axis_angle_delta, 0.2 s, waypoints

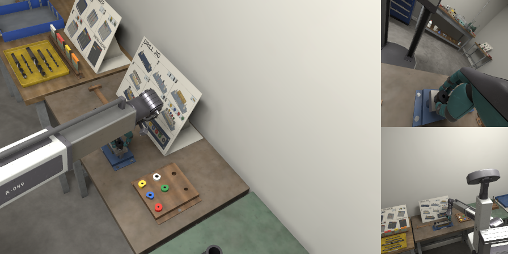R 575 311 95, 0 0 -100, -90 44 0, 24, tips 15 27 122, 24 66 123, 6 67 123, -9 32 78, -18 32 70. Base. Camera 361 -523 1093, 36 59 -72, 89 -44 9

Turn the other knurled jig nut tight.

position: 0.0 0.1 0.0; rotation: 0.00 -0.01 -1.00 55.7; gripper: 0.7; thumb: 0.2 1.5 -0.5; index: -0.2 -0.9 -0.2; middle: 0.0 -0.6 -0.3; ring: 0.0 -0.2 -0.7; little: 0.2 -0.1 -0.7
base: 0.0 -0.1 0.0
